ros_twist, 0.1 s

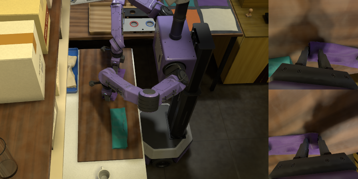R 362 -27 14, 2 8 -100, -28 -96 -9, 34. L 418 169 14, -2 -8 -100, -28 -96 8, 34. Base. Camera 452 1223 1540, -10 -58 -81, -99 9 6

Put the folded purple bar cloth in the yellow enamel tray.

right_twist: {linear: {x: 0.002, y: 0.014, z: 0.001}, angular: {x: 0.10, y: -0.02, z: -0.01}}
right_gripper: {position: 0.030}
left_twist: {linear: {x: -0.001, y: -0.014, z: 0.001}, angular: {x: -0.10, y: 0.02, z: 0.00}}
left_gripper: {position: 0.030}
cmd_vel: {linear: {x: 0.000, y: 0.000}, angular: {z: 0.00}}
